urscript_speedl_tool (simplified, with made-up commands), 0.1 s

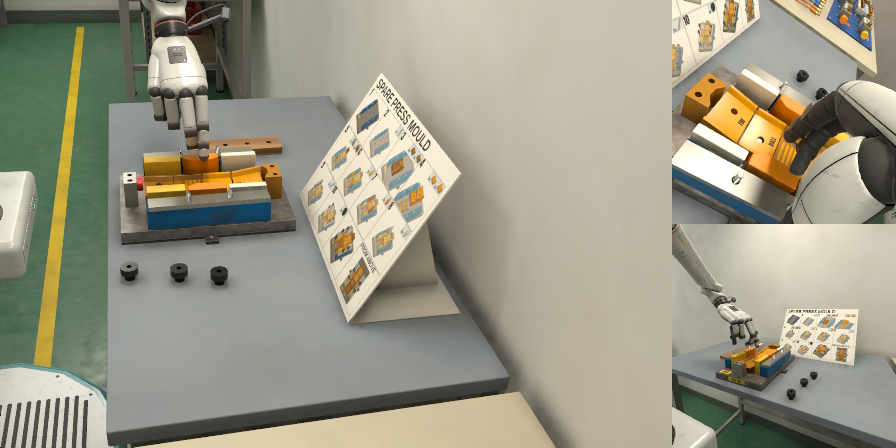R -237 636 1360, 8 100 2, 25 0 -97, 96, tips 23 1 178, 26 140 179, 7 97 169, -14 57 94, -30 55 84. Base. Camera 750, 3 52 85, 100 -6 0

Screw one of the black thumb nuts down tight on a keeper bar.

speedl(in_tool([0.000, 0.000, 0.000, 0.00, 0.00, 0.00]), a=5)
rq_move(0)
set_thumb([0.000, 0.000, 0.000])
set_index([0.000, 0.000, 0.000])
set_middle([-0.001, 0.010, -0.001])
set_ring([0.000, 0.000, 0.000])
set_little([0.000, 0.000, 0.000])
set_base([0.000, 0.000, 0.00])
